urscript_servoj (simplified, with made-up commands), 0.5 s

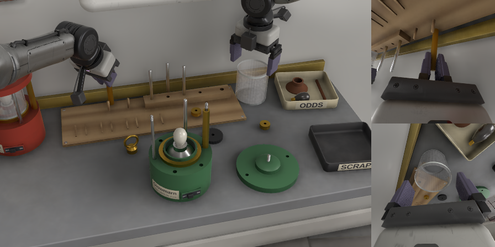R joints 37 39 -81 84 50 -62 -79, 418 -241 102, 0 0 -100, -76 -65 0, 94. L joints 13 24 -48 81 27 -44 0, 451 124 87, 38 -32 -87, 64 77 0, 13. Torso joints 644. Base. Camera -558 140 786, 74 -16 -65, -21 -98 0
right: servoj([0.6409, 0.6787, -1.4186, 1.4579, 0.8658, -1.0745, -1.3773])
right: rq_move(0)
left: servoj([0.2272, 0.4104, -0.8386, 1.4092, 0.4667, -0.7621, -0.0055])
left: rq_move(220)
set_torso([0.644])
set_base([0.000, 0.000, 0.0000])

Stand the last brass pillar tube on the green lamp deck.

left: servoj([0.3225, 0.5604, -1.0122, 1.7910, 0.5462, -1.1460, -0.2204])
left: rq_move(231)
set_base([0.000, 0.000, -0.0003])
